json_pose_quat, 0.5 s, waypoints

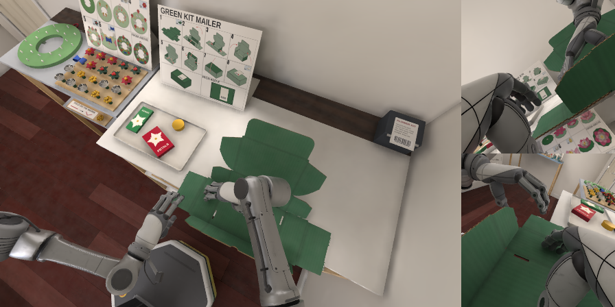R 512 -178 9, -25 0 -97, 0 100 1, 104, tips 7 -27 126, 25 126 126, 8 129 124, -10 130 121. L 430 -29 19, 71 3 -71, -70 -4 -71, 78, tips 11 -4 133, 25 -98 135, 7 -98 135, -11 -99 132. Base. Camera 428 -275 728, 34 23 -91, 47 -88 -4
{"right": {"position": [0.512, -0.178, 0.009], "rotation": [0.126, 0.002, -0.992, -0.002], "gripper": 0.104, "thumb": [0.007, -0.027, 0.126], "index": [0.025, 0.126, 0.126], "middle": [0.008, 0.129, 0.124], "ring": [-0.010, 0.130, 0.121]}, "left": {"position": [0.430, -0.029, 0.019], "rotation": [0.276, -0.670, 0.636, -0.266], "gripper": 0.078, "thumb": [0.011, -0.004, 0.133], "index": [0.025, -0.098, 0.135], "middle": [0.007, -0.098, 0.135], "ring": [-0.011, -0.099, 0.132]}, "base": [0.000, 0.000, 0.000]}

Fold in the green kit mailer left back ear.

{"right": {"position": [0.509, -0.179, -0.001], "rotation": [0.134, 0.004, -0.991, 0.006], "thumb": [0.006, -0.016, 0.130], "index": [0.025, 0.122, 0.128], "middle": [0.007, 0.125, 0.126], "ring": [-0.011, 0.130, 0.121]}, "left": {"position": [0.453, -0.026, 0.018], "rotation": [0.276, -0.671, 0.635, -0.266], "gripper": 0.079, "index": [0.024, -0.098, 0.136], "ring": [-0.011, -0.099, 0.131]}}
